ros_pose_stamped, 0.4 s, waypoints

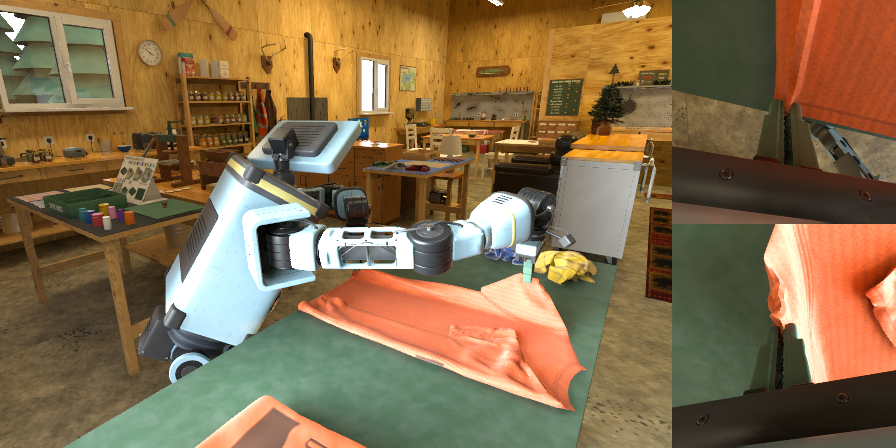R 677 -433 929, 14 7 -99, -85 -50 -16, 3. L 379 -13 849, 5 3 -100, -87 -50 -6, 3. Base. Camera -153 -1132 1374, 36 89 -29, 92 -38 -2
right_pose: {position: {x: 0.6773, y: -0.4328, z: 0.9288}, orientation: {x: -0.864, y: 0.498, z: -0.043, w: 0.067}}
right_gripper: {position: 0.0033}
left_pose: {position: {x: 0.3793, y: -0.0126, z: 0.8487}, orientation: {x: -0.865, y: 0.500, z: -0.012, w: 0.025}}
left_gripper: {position: 0.0033}
base: {forward: 0.0000, left: 0.0000, turn_left: 0.000}

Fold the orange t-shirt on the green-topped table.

right_pose: {position: {x: 0.6453, y: -0.4507, z: 0.9503}, orientation: {x: -0.860, y: 0.496, z: -0.058, w: 0.103}}
right_gripper: {position: 0.0013}
left_pose: {position: {x: 0.3673, y: -0.0178, z: 0.8563}, orientation: {x: -0.864, y: 0.500, z: -0.026, w: 0.047}}
left_gripper: {position: 0.0018}
base: {forward: 0.0000, left: -0.0001, turn_left: 0.000}
